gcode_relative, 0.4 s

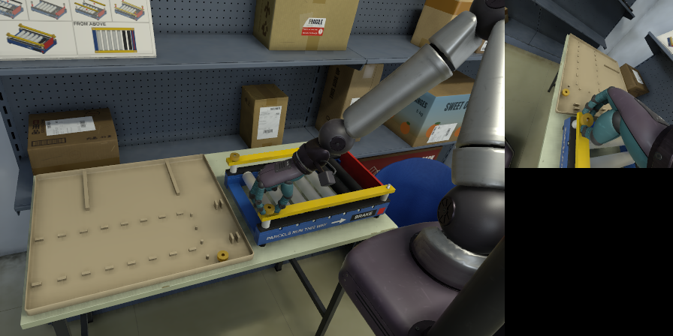R 379 186 130, -1 0 -100, 41 91 0, 19, tips 13 28 124, 23 61 125, 6 63 125, -10 43 56, -22 42 51. Base. Camera -156 539 710, 71 -38 -59, -39 -91 13

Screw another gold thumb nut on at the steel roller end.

G91 G1 X1.5 Y1.5 Z1.7 A0.3 B-0.5 C-25.6 S4.0
M100 (thumb) 1.5 -0.4 0.5
M100 (index) -0.1 1.6 0.7
